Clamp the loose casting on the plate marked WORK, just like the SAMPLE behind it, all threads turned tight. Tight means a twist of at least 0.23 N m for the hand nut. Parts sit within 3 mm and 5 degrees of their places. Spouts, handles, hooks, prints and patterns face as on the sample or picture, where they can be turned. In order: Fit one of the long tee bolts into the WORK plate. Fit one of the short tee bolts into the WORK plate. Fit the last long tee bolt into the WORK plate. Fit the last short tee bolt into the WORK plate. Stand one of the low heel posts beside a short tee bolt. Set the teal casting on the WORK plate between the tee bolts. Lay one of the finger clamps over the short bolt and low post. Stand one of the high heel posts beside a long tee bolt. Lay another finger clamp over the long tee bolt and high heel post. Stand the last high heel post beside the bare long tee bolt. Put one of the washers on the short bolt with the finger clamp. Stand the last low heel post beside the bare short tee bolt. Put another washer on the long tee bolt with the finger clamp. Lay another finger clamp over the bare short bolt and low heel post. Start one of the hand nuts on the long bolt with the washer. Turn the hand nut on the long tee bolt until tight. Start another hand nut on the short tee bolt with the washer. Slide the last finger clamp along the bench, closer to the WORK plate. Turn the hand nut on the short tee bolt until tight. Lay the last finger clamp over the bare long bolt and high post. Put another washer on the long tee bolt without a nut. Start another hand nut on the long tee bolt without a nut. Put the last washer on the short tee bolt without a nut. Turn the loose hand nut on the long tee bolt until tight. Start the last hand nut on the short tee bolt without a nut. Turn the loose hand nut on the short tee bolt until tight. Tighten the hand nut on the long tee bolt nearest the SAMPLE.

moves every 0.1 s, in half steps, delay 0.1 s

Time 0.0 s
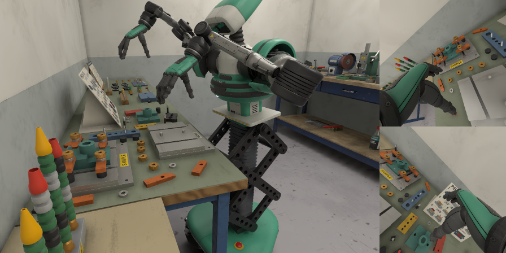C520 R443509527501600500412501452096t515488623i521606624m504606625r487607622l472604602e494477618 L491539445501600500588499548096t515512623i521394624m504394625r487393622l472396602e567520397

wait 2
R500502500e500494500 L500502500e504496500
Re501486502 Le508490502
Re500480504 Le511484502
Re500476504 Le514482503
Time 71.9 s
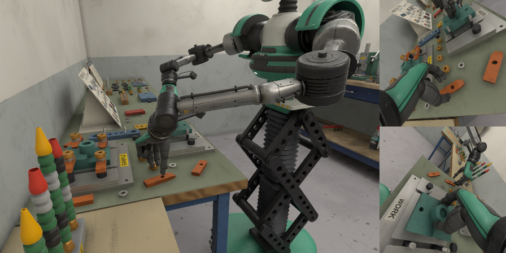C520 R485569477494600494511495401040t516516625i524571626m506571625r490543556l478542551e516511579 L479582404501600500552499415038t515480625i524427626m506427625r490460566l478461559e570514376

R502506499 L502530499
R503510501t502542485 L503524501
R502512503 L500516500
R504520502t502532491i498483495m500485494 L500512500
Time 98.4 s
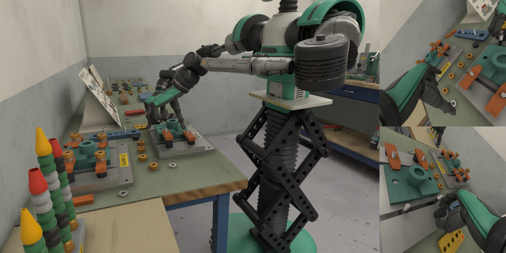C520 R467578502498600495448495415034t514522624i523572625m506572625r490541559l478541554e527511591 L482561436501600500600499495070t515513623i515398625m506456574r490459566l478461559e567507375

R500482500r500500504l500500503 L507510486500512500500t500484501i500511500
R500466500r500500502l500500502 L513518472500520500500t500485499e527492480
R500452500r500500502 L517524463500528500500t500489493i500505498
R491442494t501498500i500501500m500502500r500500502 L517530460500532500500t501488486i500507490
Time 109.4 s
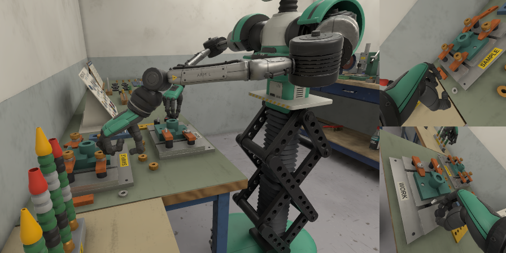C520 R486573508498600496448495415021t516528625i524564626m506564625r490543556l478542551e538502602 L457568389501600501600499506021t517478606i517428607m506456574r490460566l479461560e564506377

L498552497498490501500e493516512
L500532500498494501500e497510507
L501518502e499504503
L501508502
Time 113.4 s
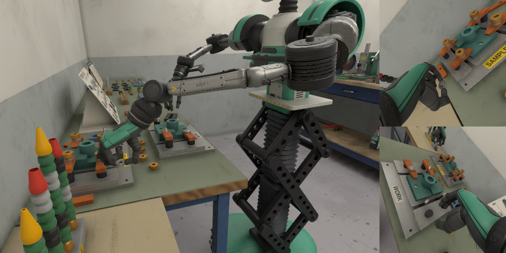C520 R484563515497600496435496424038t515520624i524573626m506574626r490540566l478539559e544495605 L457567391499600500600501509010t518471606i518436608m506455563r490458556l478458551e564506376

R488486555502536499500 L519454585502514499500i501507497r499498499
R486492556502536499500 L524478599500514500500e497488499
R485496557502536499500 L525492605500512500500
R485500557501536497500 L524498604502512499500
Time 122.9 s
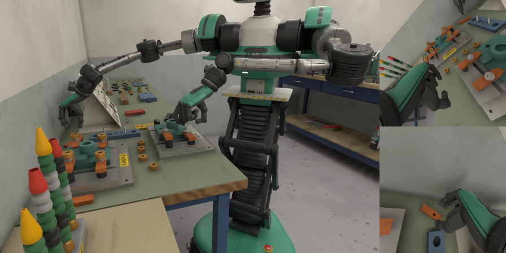C520 R385574476502600501402502517038t515520624i524573626m506574626r490540566l478539559e455505541 L504560432500600500597500523019t517477606i517429608m506457574r490460566l479461559e610511413

R494514502 L533500467502504499500
R497506502 L520500480
R498504501 L510500489
L504500495
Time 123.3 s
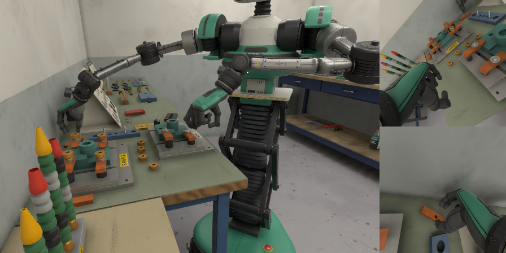C520 R383578476501600500402501521038t515520624i524573626m506574626r490540566l478539559e455507539 L513561423500600501598500520019t517477606i517429608m506457574r490460566l479461559e620510411

hold
L502498499
hold
hold
L500500500
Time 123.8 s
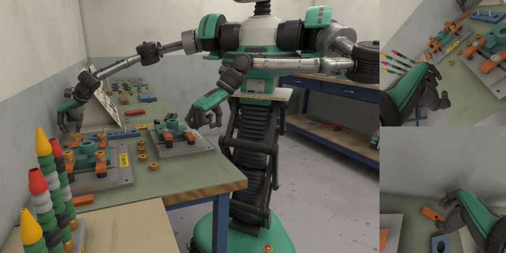C520 R383578476501600500402501521038t515520624i524573626m506574626r490540566l478539559e455507539 L513560423500600501598500520019t517477606i517429608m506457574r490460566l479461559e621510411

Li500499501m500500501
Lt501504506i500494508m499500508
Lt502515516i501481516m499493528
Lt502526516i504472514m499467545
Lt498529509i504476507m501443540
Li504489501m502445521
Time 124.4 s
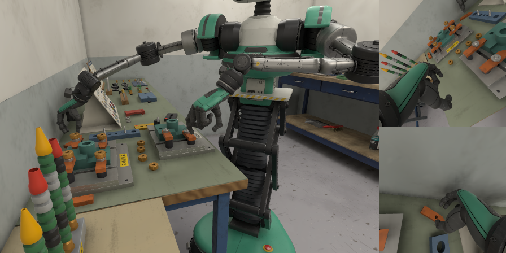C520 R383578476501600500402501521038t515520624i524573626m506574626r490540566l478539559e455507539 L513561423500600501598500520061t518497623i519403625m506439614r490460566l479461559e621510411

Lt497510499i504495499m500471504
Lm500488499
Lm500496500
hold
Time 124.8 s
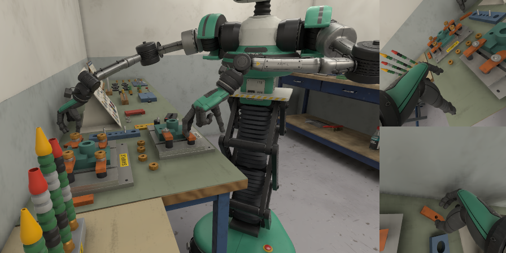C520 R383578476501600500402501521038t515520624i524573626m506574626r490540566l478539559e455507539 L513561423500600501598500520096t515512623i523398626m506395625r490460566l479461559e621510411

R500500500
R500510500
R500524500501502502500
R500534500
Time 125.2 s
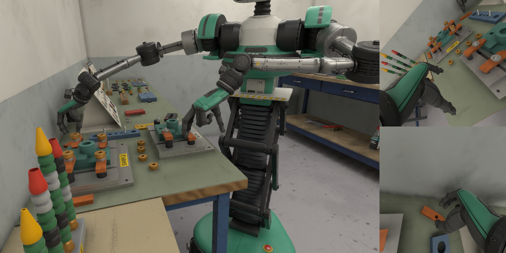C520 R383580476500600501402500521038t515520624i524573626m506574626r490540566l478539559e455508538 L513561423500600501598500520096t515512623i524398626m506394625r490460566l479461559e621510411

R500538500
R500534500
R501526502t500502500i500497500m500498500
R501518502t500505500i500494500m500495500
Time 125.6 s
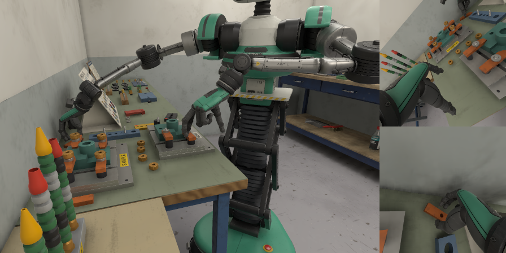C520 R383587476500600501402500522038t515520624i524573626m506574626r490540566l478539559e456510536 L513561423500600501598500520096t515512623i524398626m506394625r490460566l479461559e621510411

R500512500t500505500m500495500
R500506500t500505500m500495500
R500502500t500503499i500497499m500498499
Rt501500500i500499500m500499500
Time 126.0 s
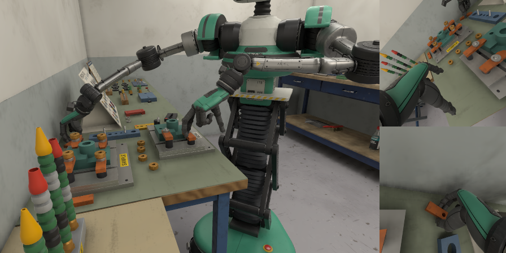C520 R383590476500600501402500522026t515526624i524567626m506568625r490540566l478539559e456512535 L513561423500600501598500520096t515512623i524398626m506394625r490460566l479461559e621510411

R500500500t500503499i499497499m500498499
Rt501510498i499494499m500495499r500500498l501500498
Rt501517495i499490497m500492497r500500497
Rt502517495m500492497r500500497l501500497
Ri499490497r500500497
Rr500500497l501500498
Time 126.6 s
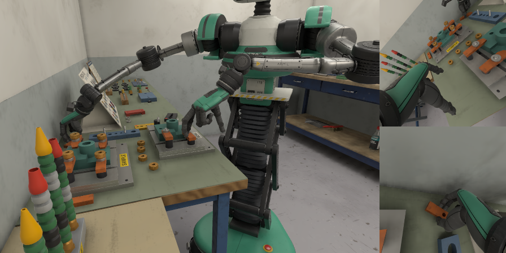C520 R383590476500600501402500522021t515529624i524564625m506565624r490540562l479539556e456512535 L513561423500600501598500520096t515512623i524398626m506394625r490460566l479461559e621510411

Rr500500497l500500498
Rr500500497l500500498
hold
R500498500r500501497l500501498 L502500499t500499501i500499500m500502500
R500486500 L515500486t500493502i500505500m500507500
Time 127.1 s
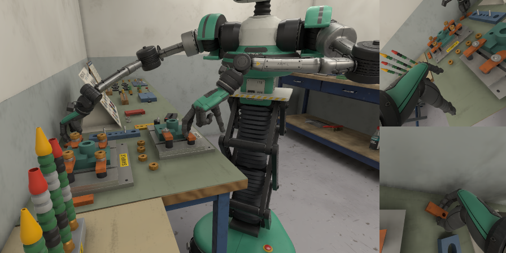C520 R383590476500600501402500522021t515529624i524564625m506565624r490540559l479539554e456512535 L513561423500600501598500520096t515512623i524398626m506394625r490460566l479461559e621510411

R500470500 L530498469t500488502i500510500m500512500
R500444500r500501499l500501499 L550498449t500486501i500510500m500512500
R502424499 L565500434i500510499m500512500
R504426500500488500500 L572500427i500510500m500512500
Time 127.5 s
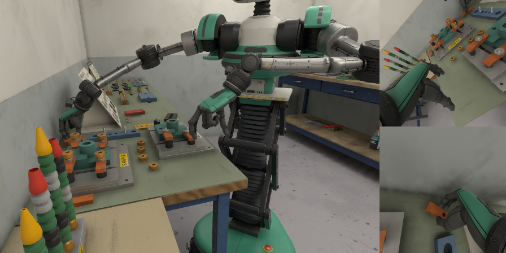C520 R382582476500600501402500522021t515529624i524564625m506565624r490541557l478541552e455508538 L521561414500600501598500520076t515498626i523409626m506407625r490460566l479461559e631509411

R507444500500474500500r499501499l500501499 L573498424t500496499i500511500m500512500e568482506
R508456497500466500500 L571498426499500498500t500491500i500512500m500512500e562480508
R511460495500462500500 L569498427t500490500i500510500m500507500e554484510
R516462495500462500500 L558498439t500491500i500505500m500505500
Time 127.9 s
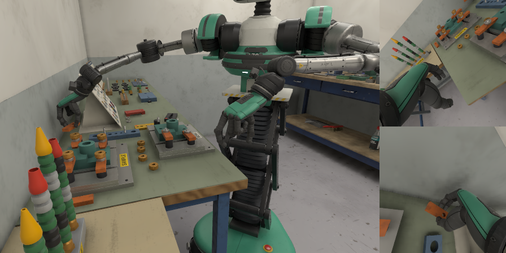C520 R384570476499600501400499502021t515529624i524564625m506565624r490542556l478542551e455502546 L536561398500600500598500520053t515491625i523423626m506422625r490460566l479461559e645505413

R523466495500462500500 L543500453t500491500i500502500m500504500
R527472494499462498500 L529502472t500499499i500503499m500504499
R531476492499462498500 L517500482t500500499i500501500m500501500
R532480491500462500500 L509498492t500499500
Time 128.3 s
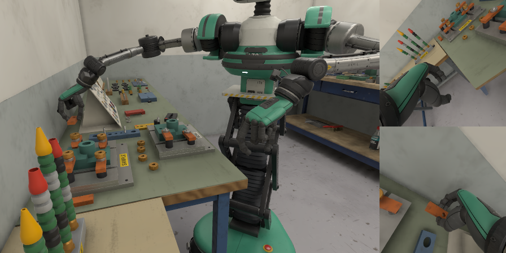C520 R389563474499600501404500473021t515529624i524564625m507565624r490542556l478542551e456497554 L545561389500600500598500520041t515483624i523428625m506427625r490460566l479461559e649504414

R534486490500462500500 Lt500494500i500501500m500502500
R537490488499462498500 L502500499t500499500i500499500m499500500
R537492488499462498500 Lt500498500m500499500
R537494488500462500500 Lm500499500
